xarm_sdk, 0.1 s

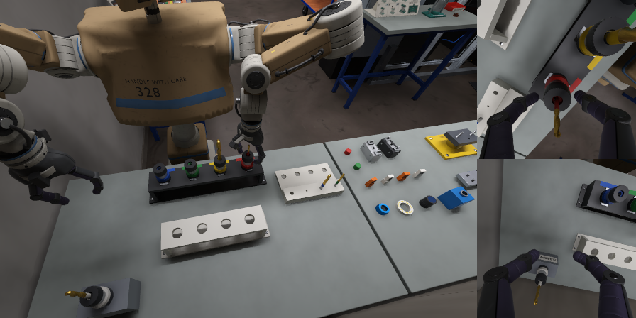R 418 -210 291, 0 0 -100, -21 98 0, 50, tips 0 -34 146, 0 33 147. L 273 227 150, 0 1 -100, -78 -63 0, 53, tips 0 35 146, 0 -34 146. Base. Camera 702 96 738, -58 13 -81, 19 98 2
right.set_servo_cartesian([417.6, -209.5, 291.3, 179.9, 0.0, -168.1])
right.set_gripper_position(335)
right.move_thumb(0.0, -33.5, 146.0)
right.move_index(0.0, 32.8, 146.5)
left.set_servo_cartesian([273.2, 226.6, 149.6, 180.0, 0.4, -51.1])
left.set_gripper_position(355)
left.move_thumb(0.0, 35.1, 145.9)
left.move_index(0.0, -34.2, 146.3)
base.move(0.0, 0.0, 0.0)

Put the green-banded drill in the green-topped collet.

right.set_gripper_position(339)
right.move_thumb(0.0, -34.0, 146.0)
right.move_index(0.0, 33.4, 146.5)
left.set_servo_cartesian([273.7, 227.0, 171.2, 179.9, 0.4, -50.1])
left.set_gripper_position(312)
left.move_thumb(0.0, 29.1, 145.9)
left.move_index(0.0, -28.2, 146.3)
